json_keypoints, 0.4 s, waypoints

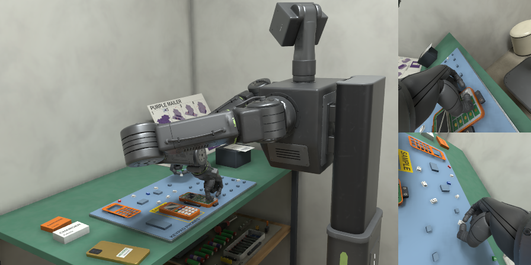R 528 -25 45, 0 0 -100, 82 57 0, 0, tips 15 30 90, 16 47 92, 5 36 59, -8 34 52, -18 33 47. L 328 60 22, 0 0 -100, 0 100 0, 9, tips 15 -24 91, 14 -55 92, 5 -36 62, -8 -34 55, -18 -33 50. Base. Camera -352 1107 545, 56 -80 -23, -82 -57 -3
{"right": {"points": [528.0, -24.8, 164.7, 519.6, -30.5, 44.7, 536.0, -19.0, 44.7], "thumb": [14.9, 30.3, 90.2], "index": [15.7, 47.3, 91.6], "middle": [5.2, 36.3, 58.8], "ring": [-8.4, 34.5, 52.2], "little": [-17.9, 33.0, 47.0]}, "left": {"points": [328.2, 59.8, 142.2, 327.8, 74.3, 22.2, 327.8, 45.5, 22.2], "thumb": [14.6, -24.4, 90.6], "index": [14.4, -55.2, 92.0], "middle": [5.3, -36.3, 62.1], "ring": [-8.0, -34.3, 55.1], "little": [-17.9, -33.2, 50.0]}, "base": [0.0, 0.0, 0.000]}

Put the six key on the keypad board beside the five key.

{"right": {"points": [528.0, -25.1, 164.7, 519.5, -30.5, 44.7, 535.9, -19.1, 44.7], "thumb": [15.2, 32.2, 89.2], "index": [16.2, 45.1, 90.7], "middle": [5.2, 36.2, 58.7], "ring": [-8.4, 34.6, 52.1], "little": [-17.7, 33.0, 46.8]}, "left": {"points": [328.5, 57.9, 145.1, 328.3, 72.2, 25.1, 328.3, 43.7, 25.1], "thumb": [13.8, -24.4, 90.6], "index": [14.2, -55.2, 92.0], "middle": [5.3, -36.3, 62.2], "little": [-17.3, -33.3, 49.5]}, "base": [-0.1, 0.1, 0.000]}
